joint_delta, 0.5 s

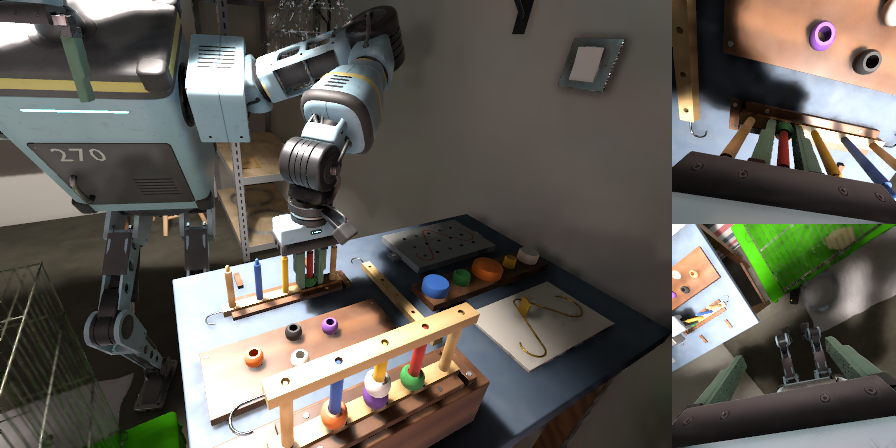R joints 144 1 -66 94 113 -112 101, 363 47 1080, 0 0 -100, 0 -100 0, 110. L joints 1 118 11 122 98 -58 56, 412 398 788, 0 0 -100, 27 -96 0, 24. Torso joints 304. Base. Camera 867 341 1153, -85 19 -48, 18 98 5

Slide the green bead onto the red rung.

L493500503494505501494510 B500500500
